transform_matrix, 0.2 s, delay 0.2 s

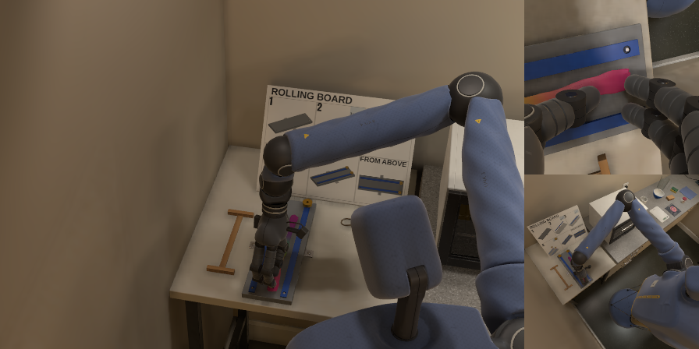R 626 142 47, -19 7 -98, -82 54 19, 22, tips 0 -23 177, 15 22 178, -15 21 179. Base. Camera -790 327 1527, 77 -9 -63, -12 -99 0
matrix: -0.544 -0.819 -0.186 0.626 -0.838 0.542 0.066 0.142 0.047 0.192 -0.980 0.047; gripper: 0.022; thumb: 0.000 -0.023 0.177; index: 0.015 0.022 0.178; middle: -0.015 0.021 0.179
base: 0.000 0.000 0.000

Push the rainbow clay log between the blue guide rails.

matrix: -0.543 -0.818 -0.187 0.610 -0.838 0.541 0.066 0.147 0.047 0.193 -0.980 0.046; index: 0.015 0.021 0.179
